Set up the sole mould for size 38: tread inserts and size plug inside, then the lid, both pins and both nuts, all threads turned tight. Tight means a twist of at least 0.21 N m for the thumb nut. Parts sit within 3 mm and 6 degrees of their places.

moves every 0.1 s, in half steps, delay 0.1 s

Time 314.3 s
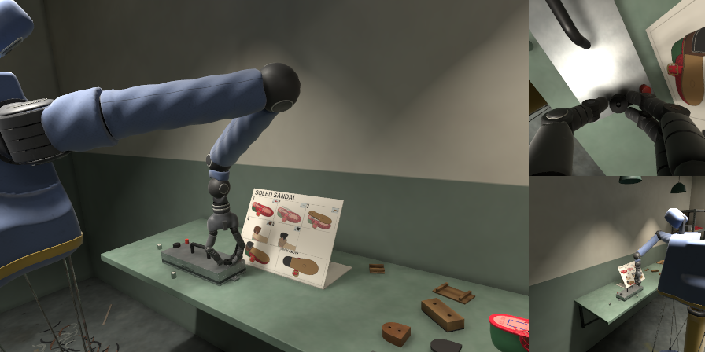C512 R458636566500600500596500529028t500474676i515524678m485525678e511492491

R497498500500502500500t500504501i500496501m500495500
R497498500500504500500t500504500m500495500
R496498499500508500500t500502500i500499500m500499500
R496498499500528500500t500510496i500493497m500491497
R497498500500550500500t500517493i500487495m500485495
R497498500500574500500t500515494i500488496
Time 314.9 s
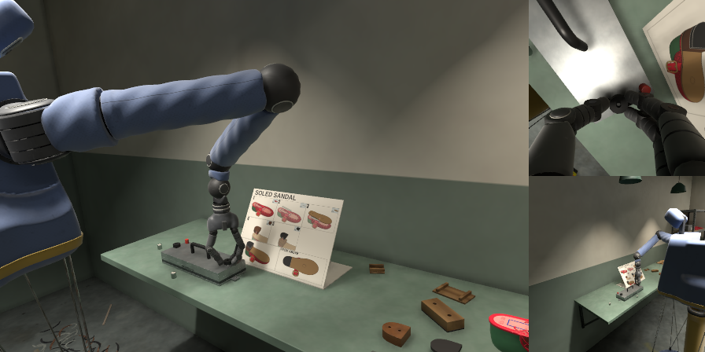C512 R458636566500600500599500516021t500478676i515521678m485523678e511493490

R497496500500592500500t500516494i500488496m500486495
R497496500500600500500t500515494
R497496500498602499500t500517494i500488496m500485495e502518494
R497496500498602499500t500519492i500486495m500483494
R497496500500602497500m500484494e504516488
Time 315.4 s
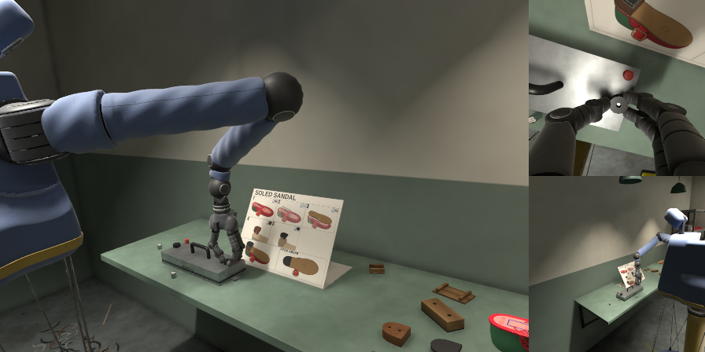C512 R459636566500600500578500438019t500479676i515520678m485521678e512498488

R498496499501602498500t500518493
R498496499500602500500t500517493i500487495m500485494e502512491
R498496499500602500500
R497496498498602499500
R497496498498602499500
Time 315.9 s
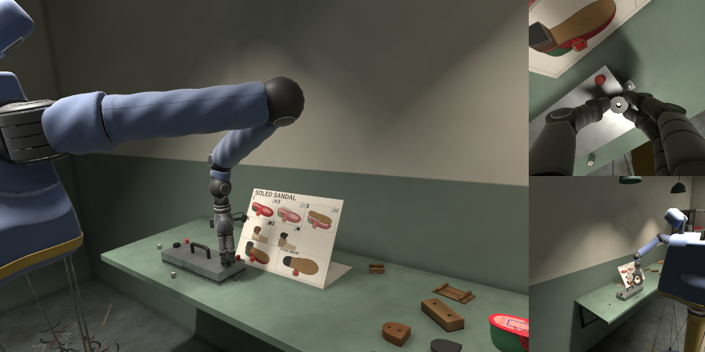C512 R459636566500600500498500400018t500479676i515520677m485521678e512502486

R497496498500602500500
R497496498501602498500
R495496496500602500500e500510493
R494496498498602499500
R496496499498602499500
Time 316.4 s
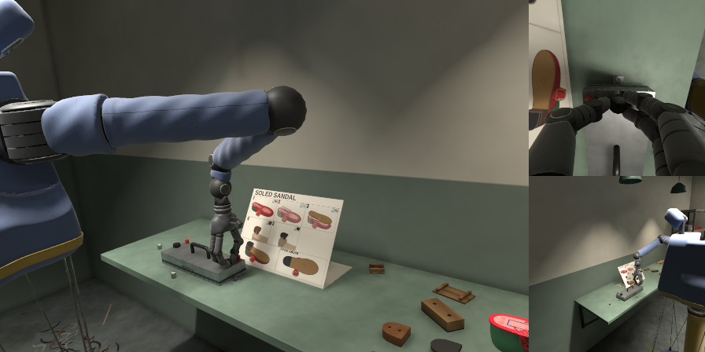C512 R460636566500600500419500441018t500479676i515519677m485520677e513506484

R496496499500602500500e503512490
R494496498500602500500t500519492
R494496498500602500500
R494496498500602500500e501514488
R494496498500602500500
